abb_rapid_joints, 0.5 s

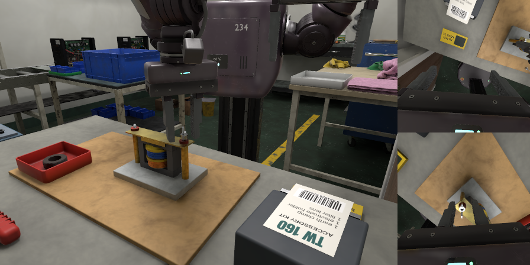R joints 126 0 -119 76 -71 42 124, 519 14 120, 0 0 -100, 63 -77 0, 34. L joints 160 28 -138 101 -78 55 142, 451 211 251, 0 0 -100, 0 -100 0, 110. Torso joints 573. Base. Camera 916 186 288, -88 -32 -36, -34 94 -1
T_ROB_R: MoveAbsJ [126.0,0.4,-119.2,76.3,-71.2,41.6,124.1], vmax, fine, tool0;
T_ROB_R: g_MoveTo 33.7;
T_ROB_L: MoveAbsJ [159.6,27.9,-138.4,100.6,-77.7,55.0,142.0], vmax, fine, tool0;
T_ROB_L: g_MoveTo 110.0;
Set_torso [573.1];
Set_base [0.0,0.0,0.0];

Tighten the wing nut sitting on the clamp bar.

T_ROB_R: MoveAbsJ [128.0,1.4,-125.6,75.4,-66.4,45.1,109.7], vmax, fine, tool0;
T_ROB_L: MoveAbsJ [159.7,27.8,-138.3,100.6,-77.7,55.1,142.1], vmax, fine, tool0;
